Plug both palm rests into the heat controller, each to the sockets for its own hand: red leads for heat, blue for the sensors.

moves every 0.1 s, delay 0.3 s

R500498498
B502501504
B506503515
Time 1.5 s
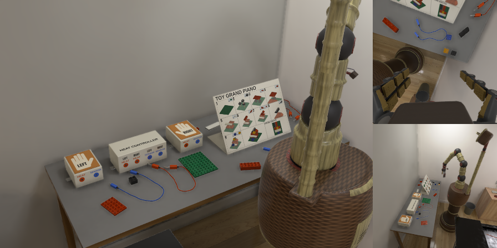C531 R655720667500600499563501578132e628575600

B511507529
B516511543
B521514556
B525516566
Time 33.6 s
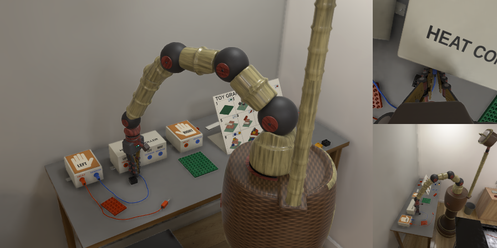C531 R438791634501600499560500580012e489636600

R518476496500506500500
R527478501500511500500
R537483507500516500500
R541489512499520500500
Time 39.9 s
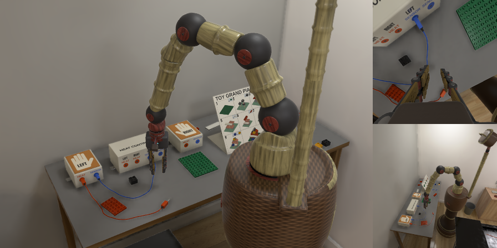C531 R467772612500600501600500496033e503607590

R508509451499519500500
R508508458499516500500
R505505472499512501500
R503502483499507500500
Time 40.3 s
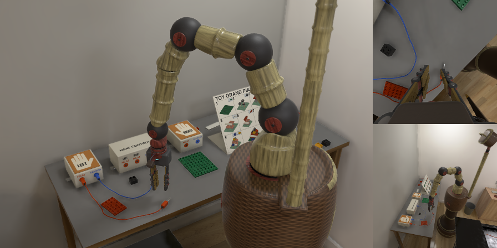C531 R470777590501600501594499466033e499607578

R502500492499503500500
hold
hold
hold
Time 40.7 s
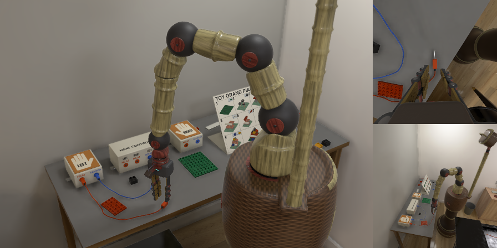C531 R472779579501600500588499452033e496608570

hold
hold
hold
hold
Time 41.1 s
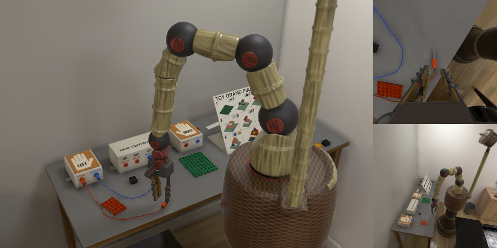C531 R472779578501600500588499452033e496608570

R500499501
hold
R501499500
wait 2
R501503500500501500500
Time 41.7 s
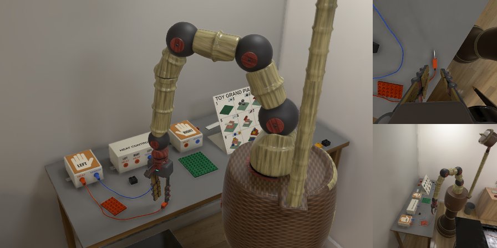C531 R472779579501600500588499452033e496608570

R501508500
R501514500
R501517501
R500517501
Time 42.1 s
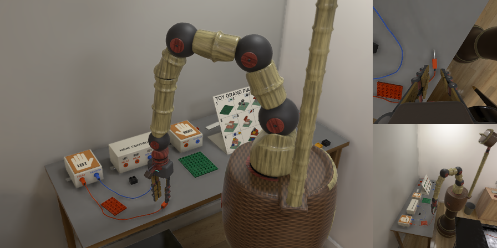C531 R472780579501600500587499451033e496609570

R501515500
R501510500500500501500
R502505500
R502501500
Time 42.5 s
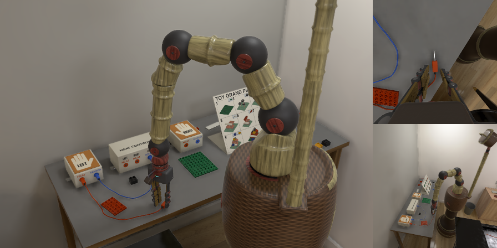C531 R472788579501600499587499451033e493615572

hold
hold
R500499500500500500467
hold
